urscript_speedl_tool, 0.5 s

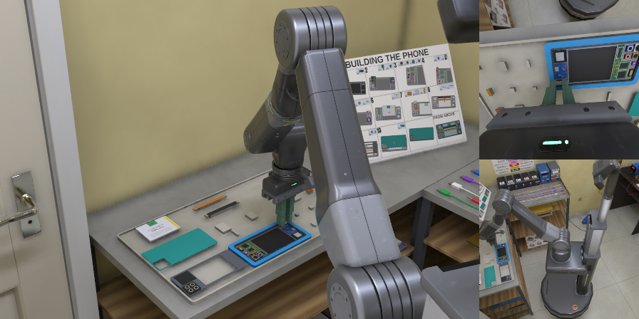R 115 840 1238, 0 100 0, -76 0 -65, 11. Base. Camera 866, 1 48 88, 100 -1 0

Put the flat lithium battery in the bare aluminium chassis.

speedl(in_tool([0.000, 0.002, -0.011, 0.00, 0.00, 0.00]), a=5)
rq_move(194)
set_base([0.000, 0.000, 0.000])
